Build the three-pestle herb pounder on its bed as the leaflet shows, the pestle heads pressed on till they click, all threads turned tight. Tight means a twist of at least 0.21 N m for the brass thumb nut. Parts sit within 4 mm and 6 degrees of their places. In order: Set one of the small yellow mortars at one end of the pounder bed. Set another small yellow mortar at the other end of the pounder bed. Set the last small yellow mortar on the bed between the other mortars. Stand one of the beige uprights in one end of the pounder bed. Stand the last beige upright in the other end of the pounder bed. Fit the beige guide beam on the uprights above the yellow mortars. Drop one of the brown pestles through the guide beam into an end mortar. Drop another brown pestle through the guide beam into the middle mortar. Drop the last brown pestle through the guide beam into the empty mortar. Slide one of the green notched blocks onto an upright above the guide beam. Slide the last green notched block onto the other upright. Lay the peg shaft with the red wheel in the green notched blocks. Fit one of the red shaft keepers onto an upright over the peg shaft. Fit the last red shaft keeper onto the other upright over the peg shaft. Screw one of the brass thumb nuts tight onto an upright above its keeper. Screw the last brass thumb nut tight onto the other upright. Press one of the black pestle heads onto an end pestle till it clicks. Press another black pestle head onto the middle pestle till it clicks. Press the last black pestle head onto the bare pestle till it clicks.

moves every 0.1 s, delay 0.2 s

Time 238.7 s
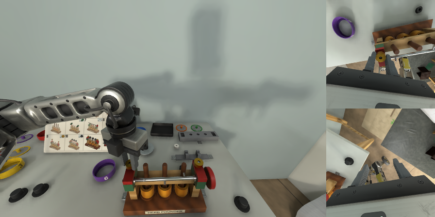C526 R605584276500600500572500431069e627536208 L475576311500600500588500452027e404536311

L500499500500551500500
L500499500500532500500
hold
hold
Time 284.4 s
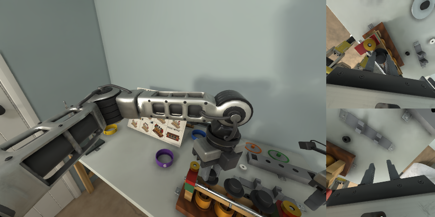C526 R610597295500600500596500527035e628530227 L534579305501600500596499527026e464530322

hold
R500489501 L500509501
R500476501 L500502501500500500510
R501462501 L500500500500500500508
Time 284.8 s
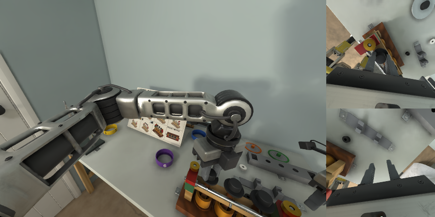C526 R610596295500600500596500527035e628530227 L534579305500600500596500527026e464530322

R501453500 L500499500
R500448500 L500491500
R500450500e497484502 L499480500
R500457500 L496469501
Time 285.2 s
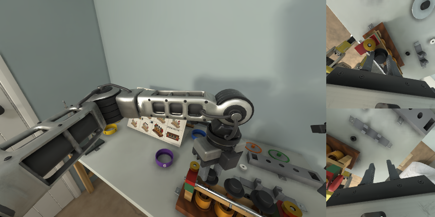C526 R610579295500600500596500527035e628527225 L534578305500600500596500527034e464530321

R500466500 L491462502500500500525
R500478500 L484459504e484470497
R500487500 L477460505e477465495
R500494500 L473464505e472471495
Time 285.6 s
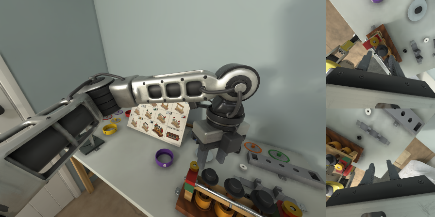C526 R609561295500600500596500527035e626521226 L531564305500600500596500527059e462524321

L473469506e472476494
L476477505e475481494
L479485504
L485494503
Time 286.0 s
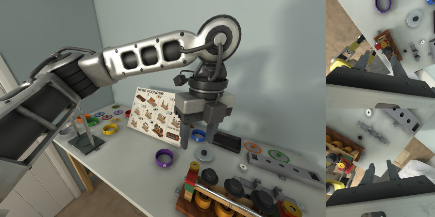C526 R609559295500600500596500527035e626520227 L520549308501600500596499527059e451511318

L492500502
L497502501
hold
hold
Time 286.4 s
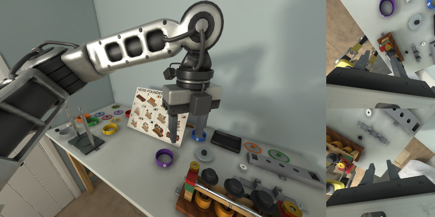C526 R609559295500600500596500527035e626520227 L514547309500600500596500527059e445508318

hold
hold
hold
hold
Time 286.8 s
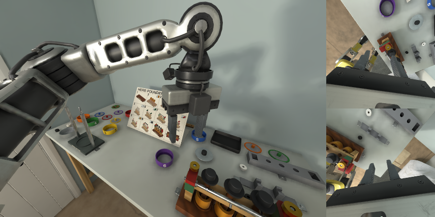C526 R609559295500600500596500527035e626520227 L514547309500600500596500527059e445509318

hold
hold
hold
hold
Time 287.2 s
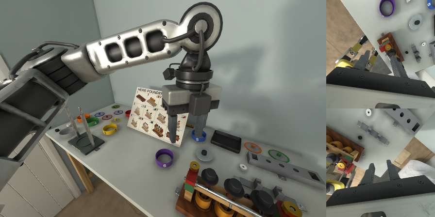C526 R609559295500600500596500527035e626520227 L514547309500600500596500527059e445509318

done
